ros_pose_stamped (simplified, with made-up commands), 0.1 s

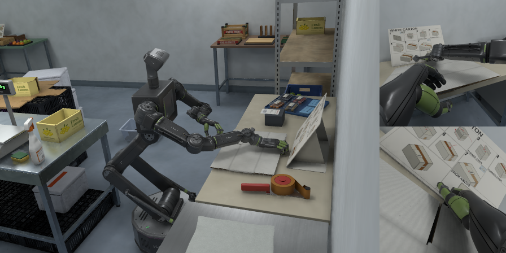R 749 -66 785, 47 3 -88, 88 4 47, 0, tips 64 96 80, 23 81 105, 4 84 111, -13 79 106, -32 69 91. L 371 -39 858, 28 -62 -73, -92 6 -40, 39, tips 15 -20 124, 21 -74 125, 4 -74 125, -12 -75 122, -28 -77 109. Base. Camera 865 -1900 1845, -29 86 -42, 96 28 -9
right_pose: {position: {x: 0.7489, y: -0.0657, z: 0.7849}, orientation: {x: 0.668, y: 0.704, z: 0.177, w: 0.164}}
right_gripper: {position: 0.0000}
right_thumb: {thumb_x: 0.0643, thumb_y: 0.0961, thumb_z: 0.0800}
right_index: {index_x: 0.0235, index_y: 0.0807, index_z: 0.1051}
right_middle: {middle_x: 0.0045, middle_y: 0.0842, middle_z: 0.1110}
right_ring: {ring_x: -0.0133, ring_y: 0.0785, ring_z: 0.1062}
right_little: {little_x: -0.0321, little_y: 0.0687, little_z: 0.0910}
left_pose: {position: {x: 0.3713, y: -0.0387, z: 0.8577}, orientation: {x: 0.589, y: -0.721, z: 0.353, w: 0.095}}
left_gripper: {position: 0.0392}
left_thumb: {thumb_x: 0.0153, thumb_y: -0.0201, thumb_z: 0.1240}
left_index: {index_x: 0.0209, index_y: -0.0745, index_z: 0.1253}
left_middle: {middle_x: 0.0041, middle_y: -0.0741, middle_z: 0.1252}
left_ring: {ring_x: -0.0124, ring_y: -0.0751, ring_z: 0.1217}
left_little: {little_x: -0.0278, little_y: -0.0772, little_z: 0.1093}
base: {forward: 0.0000, left: 0.0000, turn_left: 0.000}

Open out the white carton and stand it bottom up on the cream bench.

right_pose: {position: {x: 0.7403, y: -0.0647, z: 0.7793}, orientation: {x: 0.669, y: 0.703, z: 0.178, w: 0.165}}
right_thumb: {thumb_x: 0.0637, thumb_y: 0.0962, thumb_z: 0.0800}
right_index: {index_x: 0.0235, index_y: 0.0806, index_z: 0.1050}
right_middle: {middle_x: 0.0045, middle_y: 0.0841, middle_z: 0.1110}
right_ring: {ring_x: -0.0133, ring_y: 0.0784, ring_z: 0.1061}
right_little: {little_x: -0.0322, little_y: 0.0687, little_z: 0.0909}
left_pose: {position: {x: 0.3718, y: -0.0423, z: 0.8564}, orientation: {x: 0.589, y: -0.721, z: 0.353, w: 0.096}}
left_gripper: {position: 0.0396}
left_thumb: {thumb_x: 0.0154, thumb_y: -0.0198, thumb_z: 0.1240}
left_index: {index_x: 0.0209, index_y: -0.0746, index_z: 0.1253}
left_middle: {middle_x: 0.0041, middle_y: -0.0743, middle_z: 0.1252}
left_ring: {ring_x: -0.0124, ring_y: -0.0750, ring_z: 0.1217}
left_little: {little_x: -0.0277, little_y: -0.0771, little_z: 0.1099}
